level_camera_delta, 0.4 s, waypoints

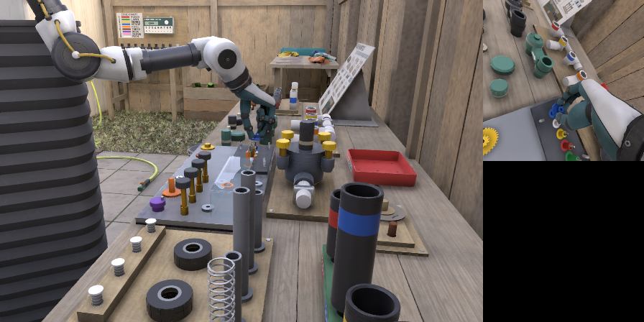R 38 258 965, 0 100 -1, 86 1 51, 13, tips 15 33 124, 24 64 126, 6 60 124, -10 41 60, -21 40 55. Base. Camera 326, 0 33 94, 100 0 0

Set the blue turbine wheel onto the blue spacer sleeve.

R499504499500500500487t501506499i499496499m500500500r500500500l500500500
